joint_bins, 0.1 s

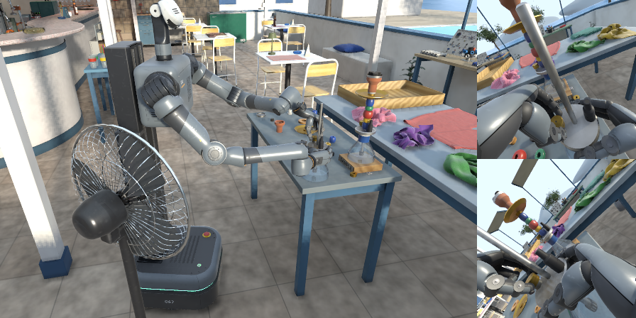R joints 35 9 -12 58 95 -42 12, 698 28 846, -6 99 -9, 99 5 -12, 81, tips 16 -6 124, 28 98 124, 6 83 124, -16 87 121. L joints 46 27 -46 87 18 -79 84, 689 64 887, 11 -24 -97, -90 -43 0, 22, tips 17 -27 124, 25 -64 125, 6 -66 125, -13 -40 67. Torso joints 620. Base. Camera 456 -1365 1492, -7 89 -45, 100 8 -1

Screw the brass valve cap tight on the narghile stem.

128 128 128 128 128 128 128 174 128 128 128 128 128 128 128 128 128 128 128 128 130 136 130 126 160 148 81 15 128 122 127 127 131 127 128 131 126 128 128 127 128 128 128 128
